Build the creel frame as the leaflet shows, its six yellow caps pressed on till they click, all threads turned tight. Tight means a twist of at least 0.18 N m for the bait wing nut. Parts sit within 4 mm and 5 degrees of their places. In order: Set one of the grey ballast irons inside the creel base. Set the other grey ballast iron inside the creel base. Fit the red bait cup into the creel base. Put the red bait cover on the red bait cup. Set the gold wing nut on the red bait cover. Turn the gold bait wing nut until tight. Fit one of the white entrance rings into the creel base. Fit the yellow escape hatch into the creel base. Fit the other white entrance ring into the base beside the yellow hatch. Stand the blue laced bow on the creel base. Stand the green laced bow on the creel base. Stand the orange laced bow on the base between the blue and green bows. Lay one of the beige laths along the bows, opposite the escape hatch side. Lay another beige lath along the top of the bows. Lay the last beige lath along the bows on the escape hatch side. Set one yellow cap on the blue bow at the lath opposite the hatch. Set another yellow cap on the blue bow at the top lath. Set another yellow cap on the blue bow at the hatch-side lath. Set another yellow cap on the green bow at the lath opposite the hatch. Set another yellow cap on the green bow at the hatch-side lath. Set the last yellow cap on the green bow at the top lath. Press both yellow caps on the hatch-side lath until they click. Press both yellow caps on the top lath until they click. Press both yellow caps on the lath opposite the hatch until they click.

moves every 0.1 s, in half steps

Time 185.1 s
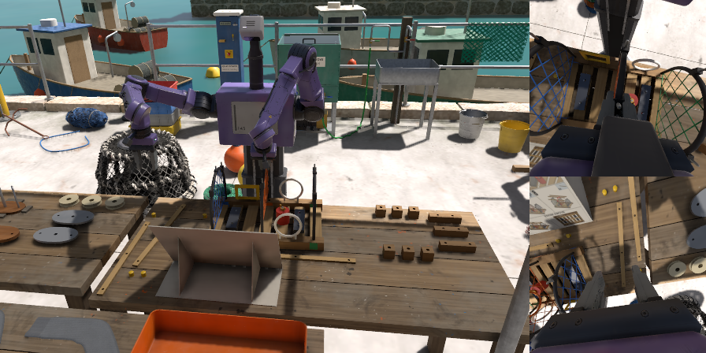C528 R389676605500600500401500515050e365621686 L498690630503586550599502490016e536587651

hold
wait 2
L502500502500502500500
hold
L502504502
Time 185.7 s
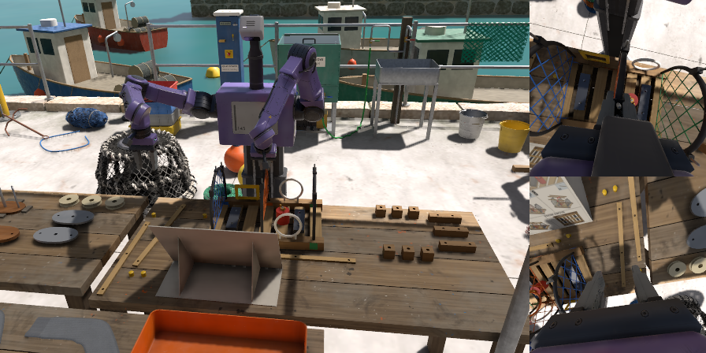C528 R389676605500600500401500515050e365621686 L498690630504586550599502489016e536587651

L500506500
L500510500
L500512500
L502514500
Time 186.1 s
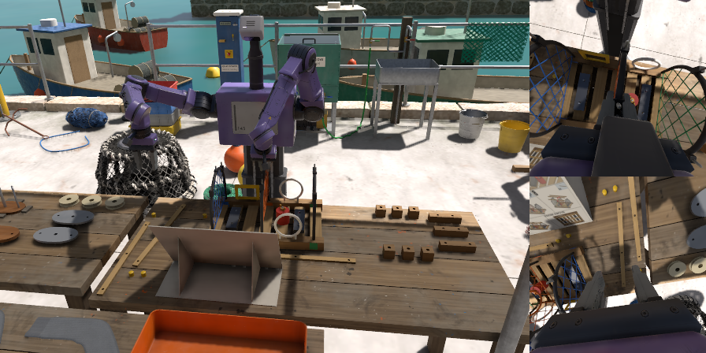C528 R389676605500600500401500515050e365621686 L498691630504587550599502489016e535587651

L502516502
hold
hold
L499514496
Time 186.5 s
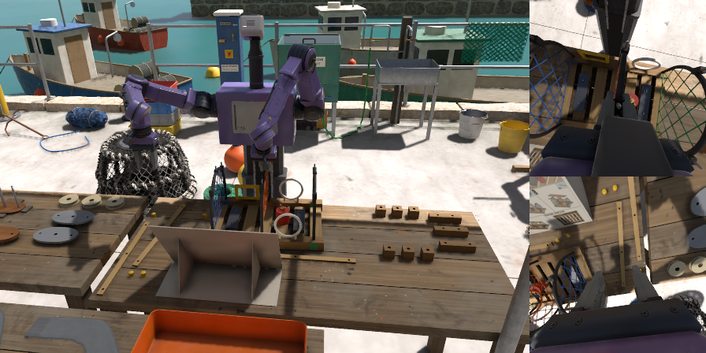C528 R389676606500600500401500515050e365621686 L499692630504587549599502489016e535587650

hold
hold
L499502496
L501492496e499494506
L501490496
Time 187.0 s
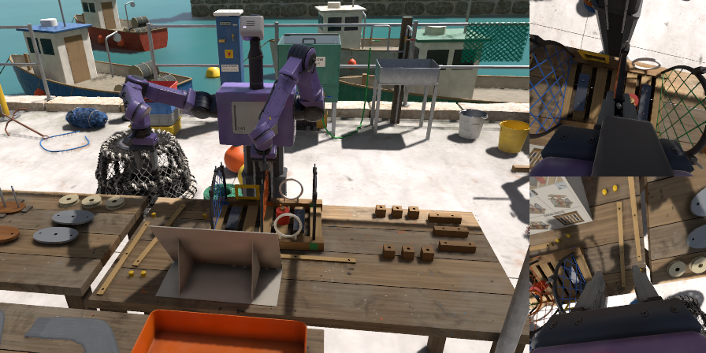C528 R389676605500600500401500515050e365621686 L498691630504587550599502489016e535587651

L502490500
hold
hold
hold
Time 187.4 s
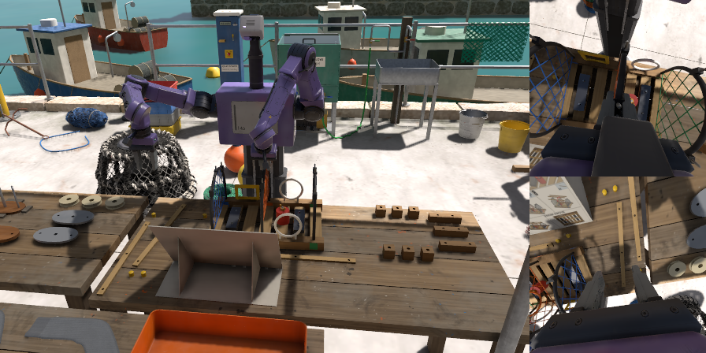C528 R389676605500600500401500515050e365621686 L499690630504587550599502489016e535587651

hold
hold
hold
L502498502
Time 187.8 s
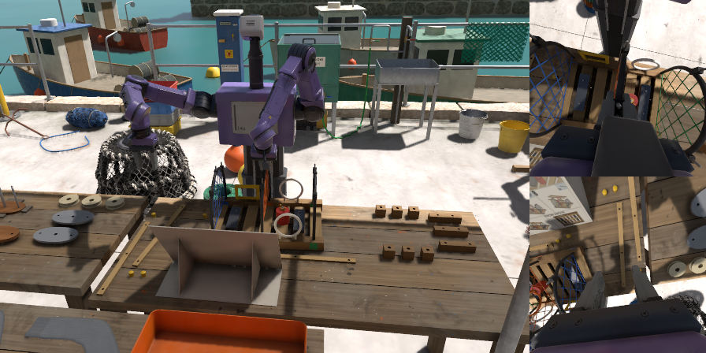C528 R389676605500600500401500515050e365621686 L499690630504586550599502489016e535586651

L503500504
hold
L502504502
L502504500
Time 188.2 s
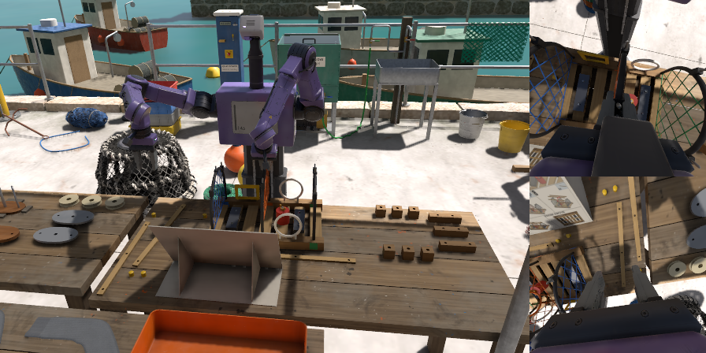C528 R389676605500600500401500515050e365621686 L499691630504586550599502489016e535586652

L500506500
L500508500
L500510500
hold
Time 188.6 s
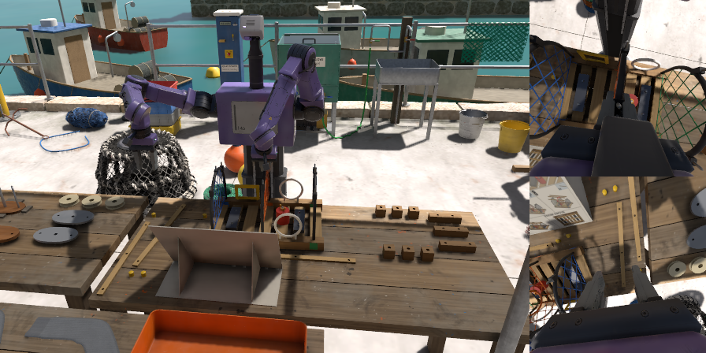C528 R389676605500600500401500515050e365621686 L499692630504586550599502489016e535587651

hold
hold
hold
L500510502
L500520502
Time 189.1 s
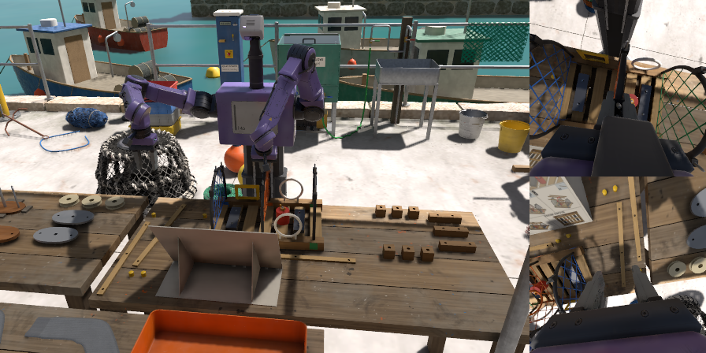C528 R389676605500600500401500515050e365621686 L499693630504586550599502489016e535587650

L500528502
L500530500
L500530500
L500526500
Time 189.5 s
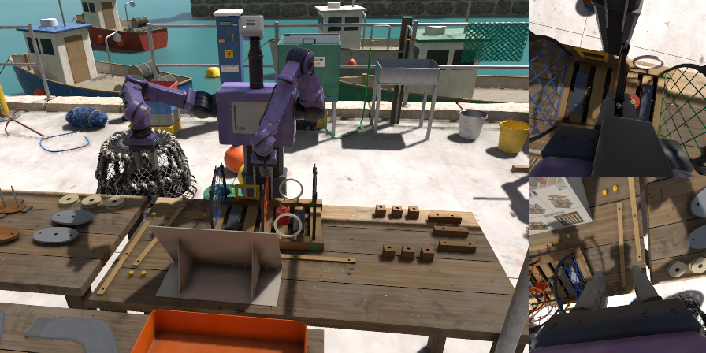C528 R389676605500600500401500515050e365621686 L499698630504586550599502489016e534589648

L500522500
L500516500
hold
hold
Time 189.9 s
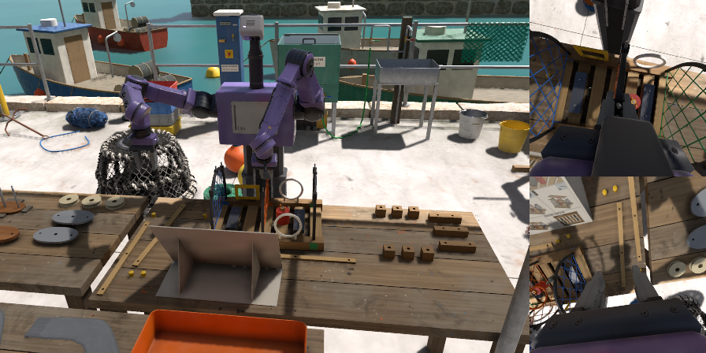C528 R388676605500600500401500515050e365621686 L499700630504586551599502489016e533591646

hold
hold
L501504504498500500528
hold
hold
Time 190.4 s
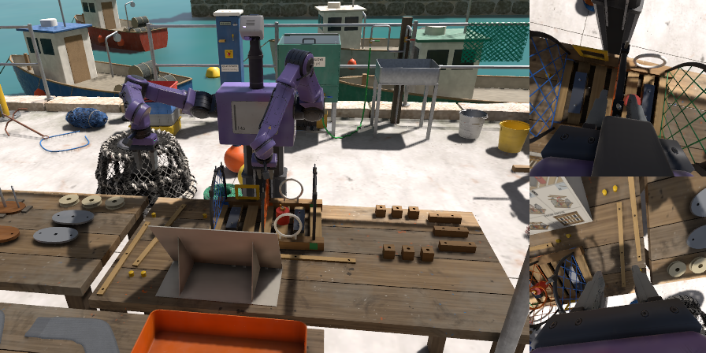C528 R389676605500600500401500515050e365621686 L499701631504586550599502489044e533591646

hold
L501496496
L500478486e501494510
L498456474e506490513
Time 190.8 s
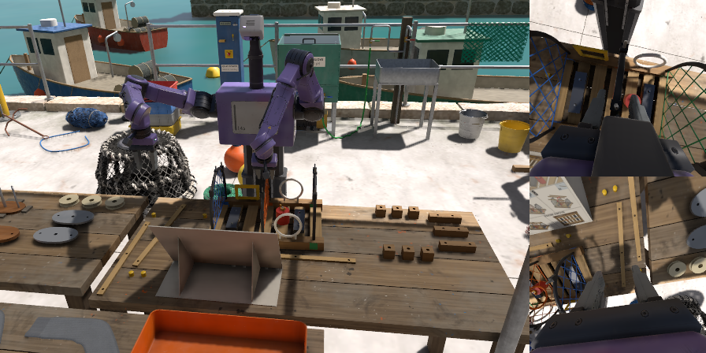C528 R388676605500600500401500515050e365621686 L499700630504587550599502489044e533590646

L497438466e510486515
L498434460500498500500e516488510
L505450449496490501500e516494502
L515472435494478499500e515502494
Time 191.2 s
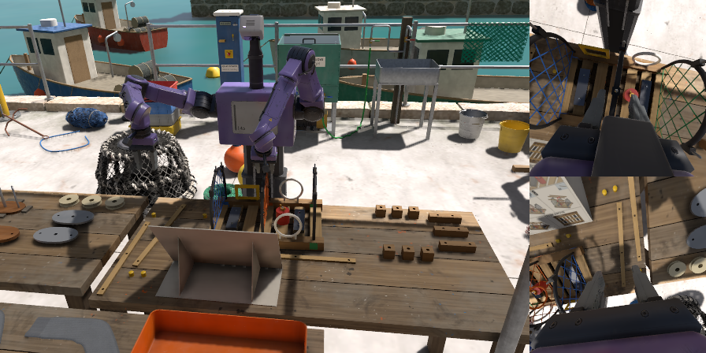C528 R388676605500600500401500515050e365621686 L499690624503587549600502491044e535588648

L523498422490468499500e514506484
L528514415488460500500e513512478
L532522413486456498500
L534526412483454496500
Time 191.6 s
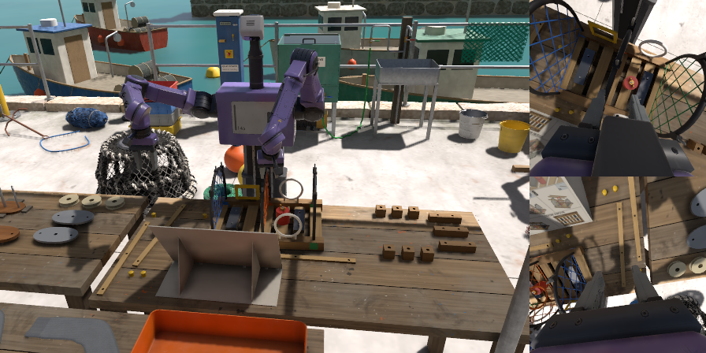C528 R389676605500600500401500515050e365621686 L503691611494590544599502511044e537590645

L534526410483454496500
L534526410483454496500
L534526410485456494500
L534526412485456494500e494522475
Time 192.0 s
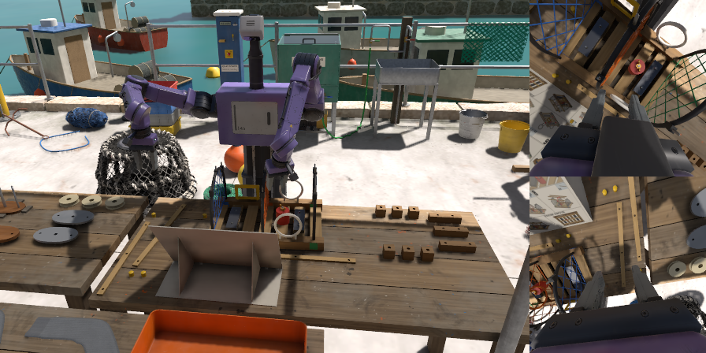C528 R388676605500600500401501515050e365621686 L508695596486593533593501536044e539593641

L532530417485456492500
L529536423485454492500
L527544434486454490500
L524550440486454490500
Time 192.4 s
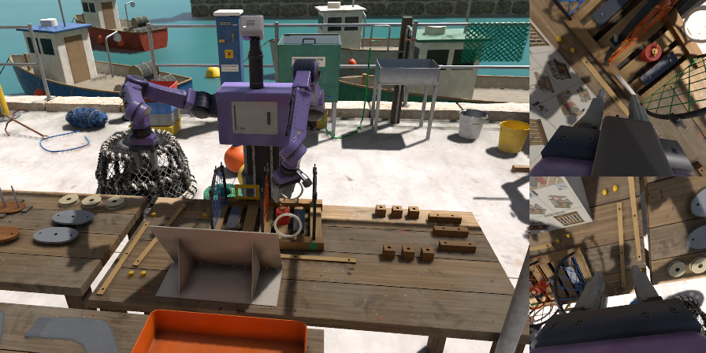C528 R388676605500600500401500515050e365621686 L513701583483596522581501559044e537598636

L519558449488454490500
L516564457488454488500
L514572468490454487500
L511578476490454487500e459538484
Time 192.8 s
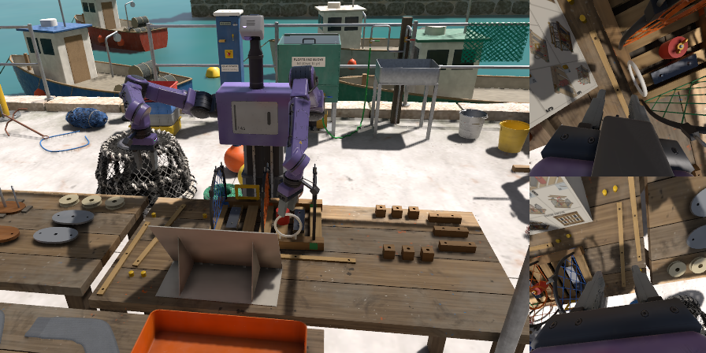C528 R389676605500600500401500515050e365621686 L517711575485598512563500578044e534603633

L506586487490454487500e461542483
L505590493492456485500e467546481
L504594497492456485500e475550477
L504594497494456485500e478554475
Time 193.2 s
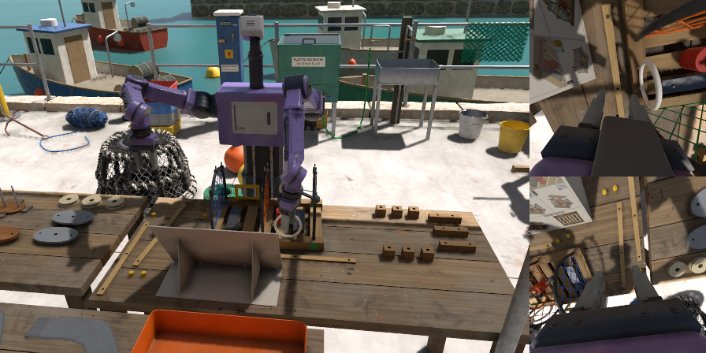C528 R388676605500600500401500515050e365621686 L518725573491599504541500591044e529610629

L504596497494454485500e482558474
L502596500496458486500e484564474
L502590500497466490500e492562475
L500576500497478494500e495556479
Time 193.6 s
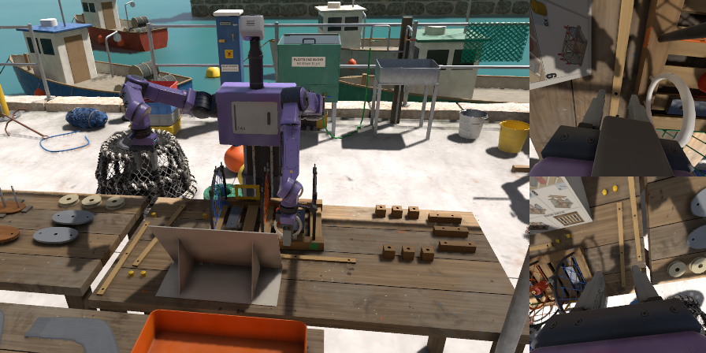C528 R389676605500600500401500515050e365621686 L518741573498600501518500598044e526621625

L502550500
hold
hold
hold
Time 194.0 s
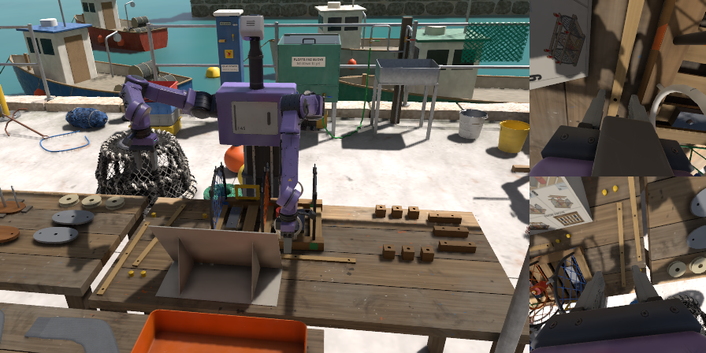C528 R389676605500600500401500515050e365621686 L518747573499600500513500599044e526625623

hold
L500524500
L498548500502500498500
L498568502
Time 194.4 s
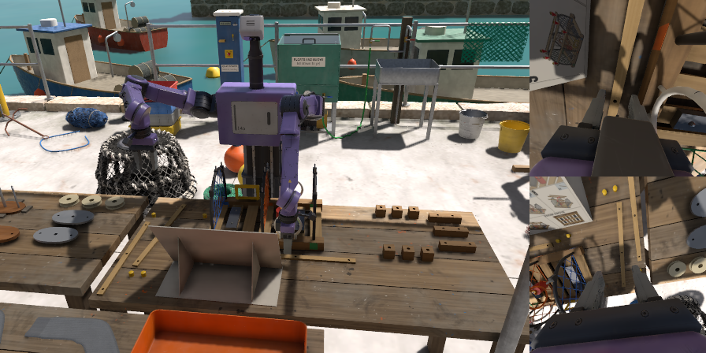C528 R388676605500600500401500515050e365621686 L518750573500600500513500599044e526628622

L498566500
L500546500
hold
hold
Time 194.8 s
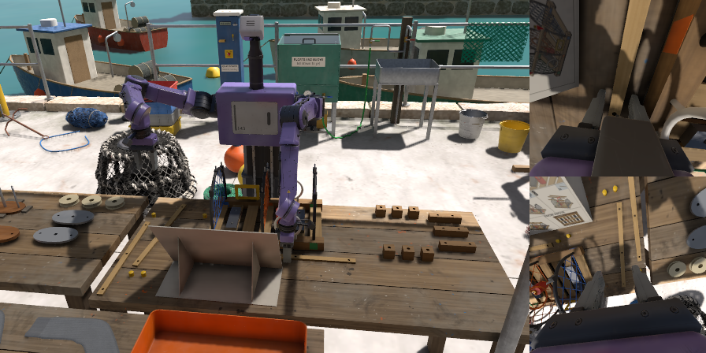C528 R389676605500600500401500515050e365621686 L518759573500600501513499599044e525635621

hold
hold
hold
L500500500500502500460
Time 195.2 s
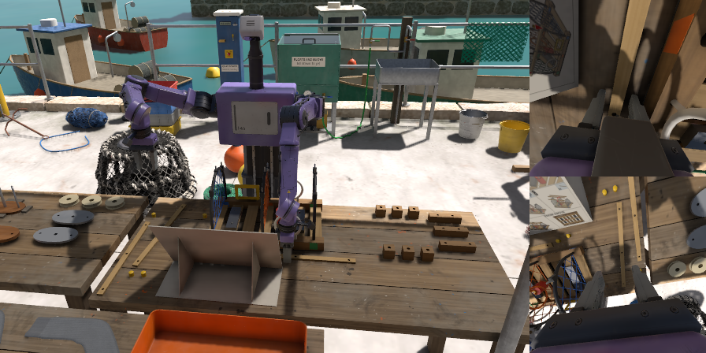C528 R389676605500600500401500515050e365621686 L518759573500600500513500599043e525635621

L500500500500502500460
L500500500500500500471
hold
L498480500
L498444498
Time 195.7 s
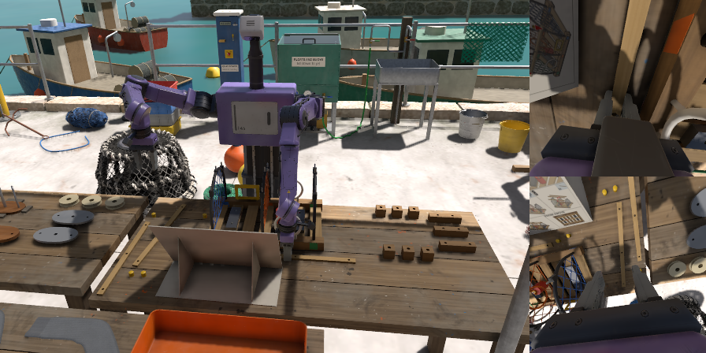C528 R389676605500600500401500515050e365621686 L518759573500600501514499599021e525635621

L487406492
L469382482e501420524
L452372473e505428523
L443370466e507436523
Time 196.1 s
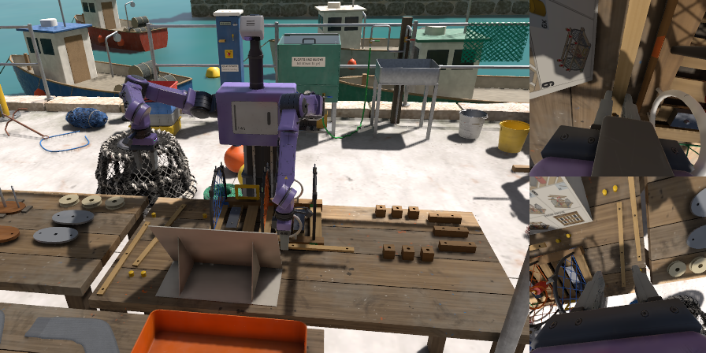C528 R389676605500600500401500515050e365621686 L514742571500600500513500599021e525623624

L439372468e509444521
L432376479500498500500e509446523
L426396509e504448528
L418424550e498448531
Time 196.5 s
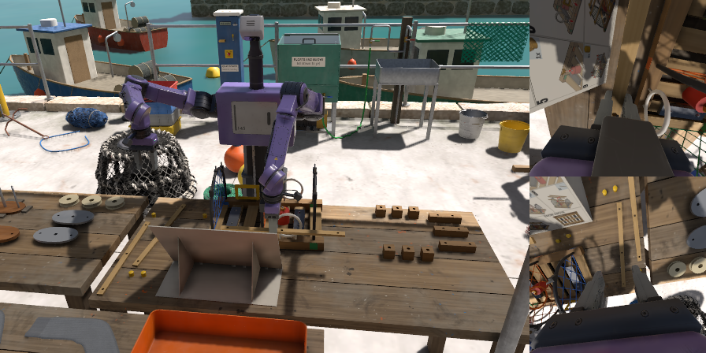C528 R389676605500600500401500515050e365621686 L503722567500600500513500599021e526614628

L419446586500498500500e497442539
L427448608e497432551
L445432611e512424557
L465412606502498500500e522416568
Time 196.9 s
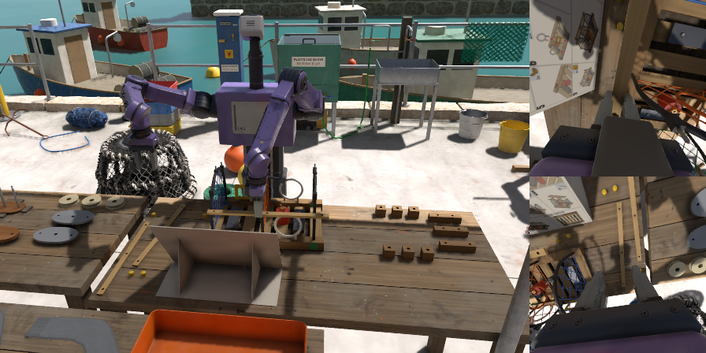C528 R388676605501600500401501515050e365621686 L491712582501600499512501599021e526603636

L482398598
L489392592
L493412580
L495452563
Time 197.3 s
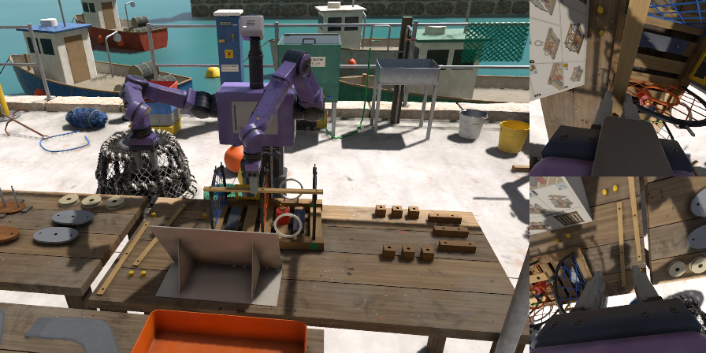C528 R389676605500600500401500515050e365621686 L488695597501600499511501599021e530590649

L498486541
L499504520
hold
hold
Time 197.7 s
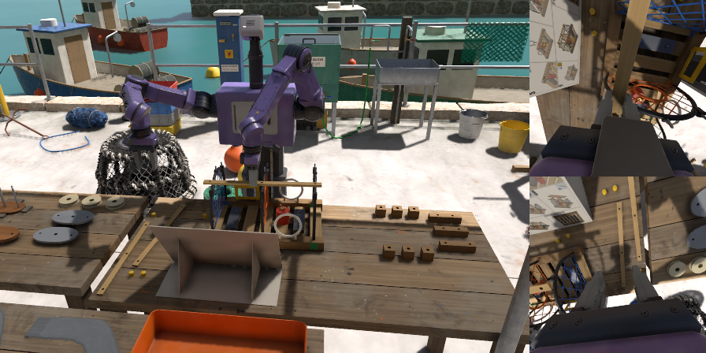C528 R388676605500600500401500515050e365621686 L487694602501600500511500599021e531587652

hold
hold
L502506500
L502512500500498502500
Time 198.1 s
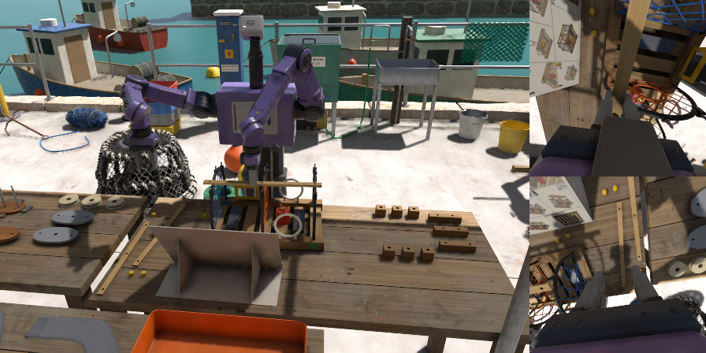C528 R389676605500600500401500515050e365621686 L487694602501600500511500599021e531588652

L502522500
L502528500
L502532500498500500500
L500532500
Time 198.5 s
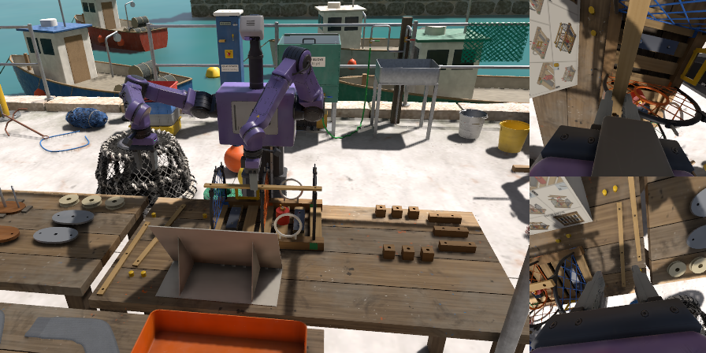C528 R389676605500600500401500515050e365621686 L488698602500600500510500599021e530589650

L500526500
L500518500
hold
hold
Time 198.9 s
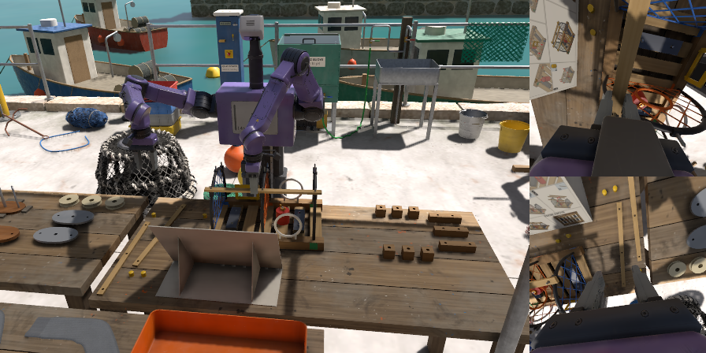C528 R388676605500600500401500515050e365621686 L488702602500600500510500599021e529590649

hold
R500500500500500500494 L500502500500500500517
hold
L500502500
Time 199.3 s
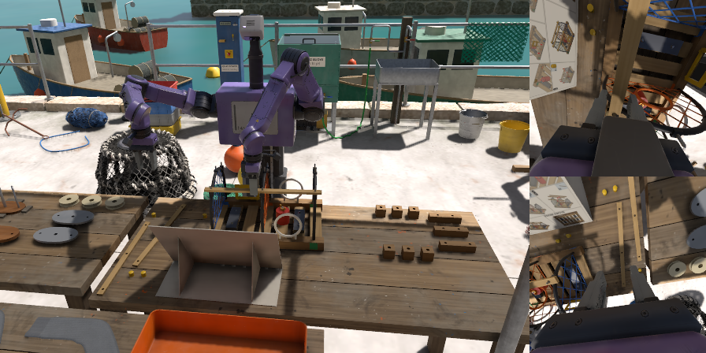C528 R388676605500600500401500515044e365621686 L488702602500600500510500599038e529590649

hold
R493520495 L504484499500498500500
R478558487 L512456498500494500500
R461596479 L527440492500484500500
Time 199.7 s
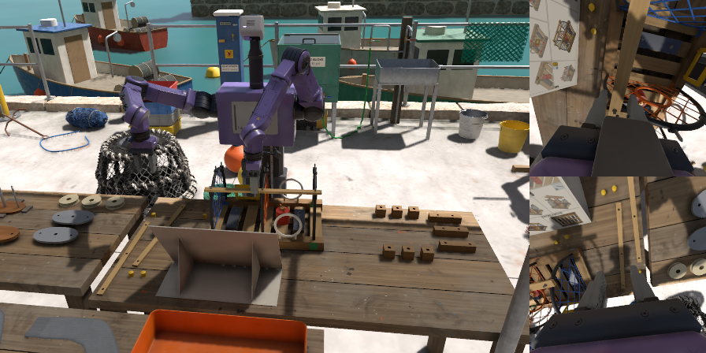C528 R387681604500600500401500515044e365622685 L489698602500600499508500600038e530589650

R450622473 L548448485500472502500
R445632471 L568464480502460500500
R445634469 L577476477502454500500
R445634469 L581478474500452500500
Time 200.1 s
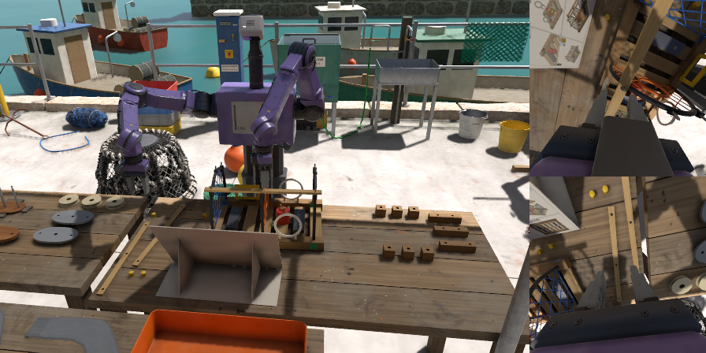C528 R378702599501600501401501515044e364628680 L499692599500600500487500599038e535585653

R445634469498498502500 L581480476500452500500
R443636472 L581478476500452500500
R445636471 L581478476500452500500e516490516
R443634472 L581478476500452500500
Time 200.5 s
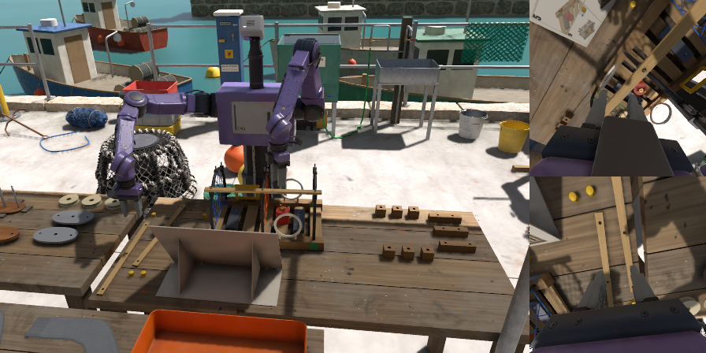C528 R369724594500600501401500514044e365635673 L513689595499600500460500592038e540583656

R445632469 L581480476500452498500
R454622474 L581480476500452498500
R469604482 L581478476502452500500
R484576490 L581478476500454500500
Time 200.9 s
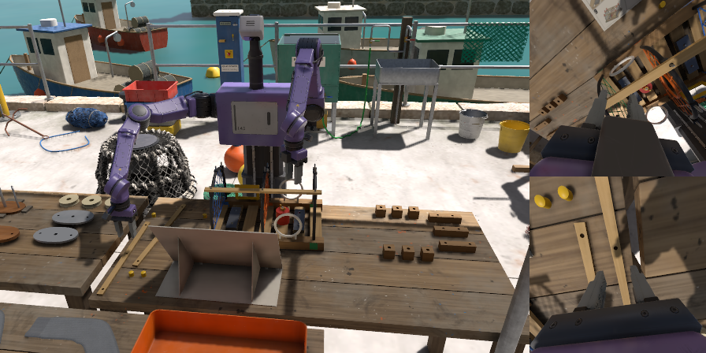C528 R362744591500600501401500514044e370646664 L526685591500600500437500578038e542582658

L581478476500452500500
R498516498 L581478476500452498500
L581478476500452498500
L581478476500452500500
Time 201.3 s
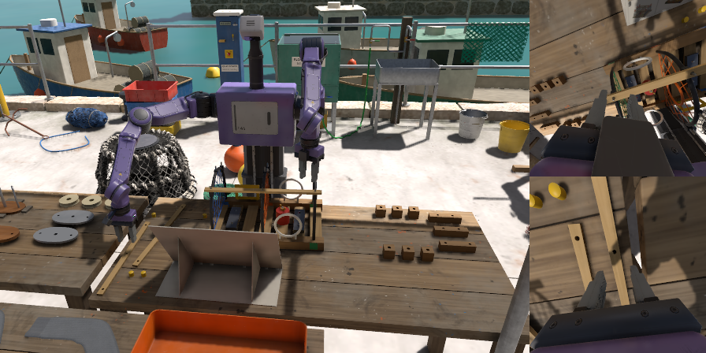C528 R361747590500600500401500514044e371649662 L539681587500600500418500558038e545582658

L581480476500454500500
L581480476500452500500
L581480476500452500500
L581480476500452498500
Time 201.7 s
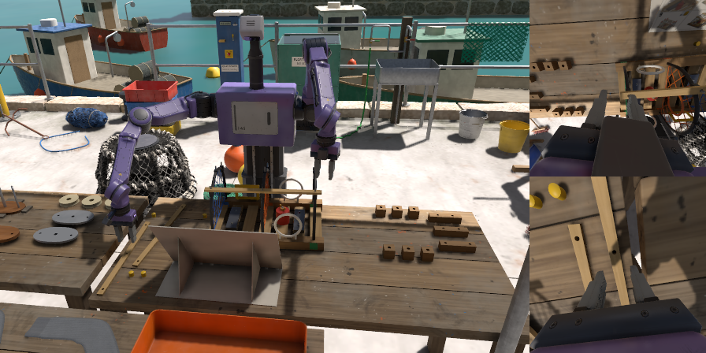C528 R361747590500600500401500514044e371649662 L552678583499600500406499533038e548582656

L579480476500454498500
L564482481500462498500
L541488488
L518496495500490500500
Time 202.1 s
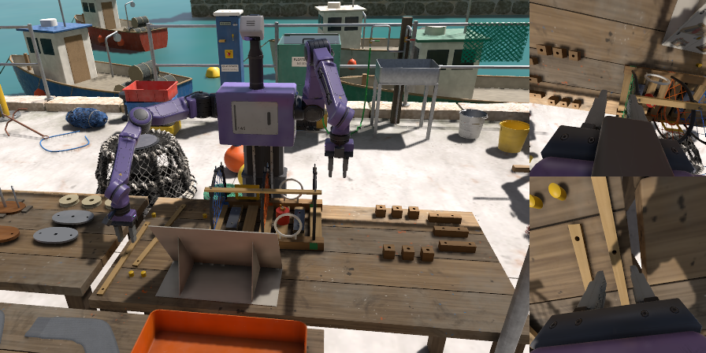C528 R361747590500600500401500514044e371649662 L562676580500600500401500514038e550583654

R500500500
hold
hold
R502524500
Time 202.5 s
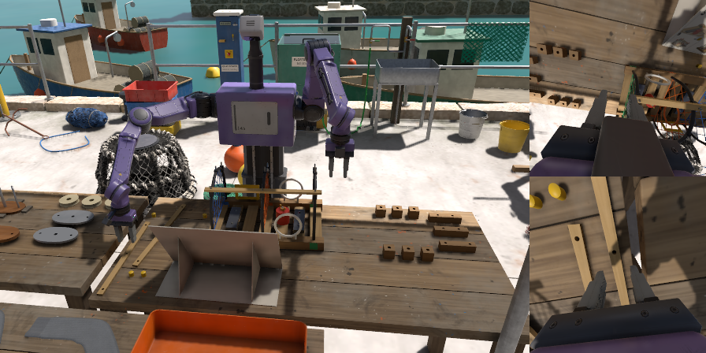C528 R361747590500600500401500514044e371649662 L562676580500600500401500514038e550583654

R502550500502498500500
R502568500
R500566500
R502546500
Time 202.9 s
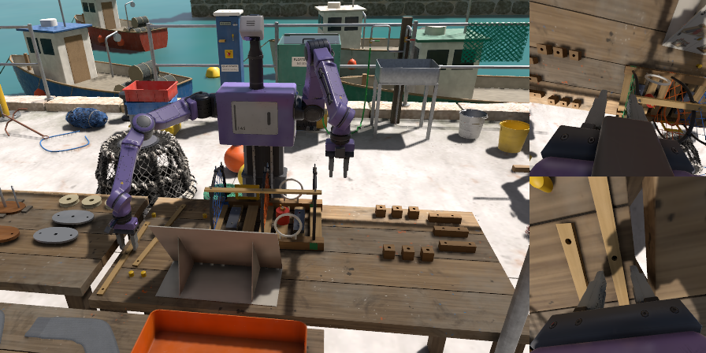C528 R361757590500600501401500513044e373655659 L562676580500600500401500514038e550583654

hold
hold
R500500500
hold
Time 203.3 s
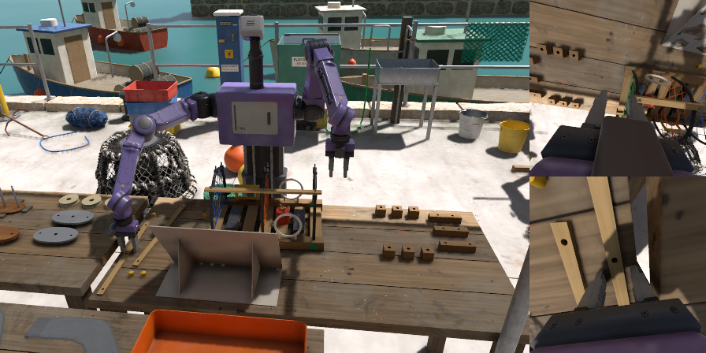C528 R362759590500600501401500513044e374657658 L563676580500600500401500514038e550583654

hold
R500500500500500500460
R500500500500500500460
R500500500500500500464
hold
